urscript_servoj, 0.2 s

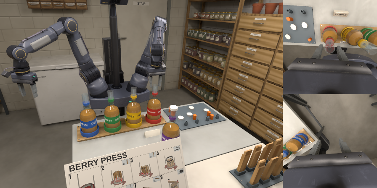R joints -18 9 -75 91 -2 70 -26, 280 -541 1032, 0 0 -100, -49 -87 0, 60. L joints -38 4 -20 117 -19 66 24, 338 173 1017, 1 0 -100, -4 -100 0, 48. Torso joints 492. Base. Camera 1269 -270 1447, -84 32 -43, 34 94 2
servoj([-0.3119, 0.1621, -1.3094, 1.5842, -0.0427, 1.2257, -0.4452]) # right
rq_move(115) # right
servoj([-0.6567, 0.0727, -0.3474, 2.0425, -0.3376, 1.1546, 0.4235]) # left
rq_move(144) # left
set_torso([0.492])
set_base([0.000, 0.000, 0.0000])

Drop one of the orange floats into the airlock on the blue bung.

servoj([-0.3132, 0.1612, -1.3099, 1.5849, -0.0439, 1.2254, -0.4442]) # right
servoj([-0.6576, -0.0034, -0.3421, 1.9871, -0.3483, 1.2823, 0.4121]) # left
set_base([0.000, 0.000, -0.0001])
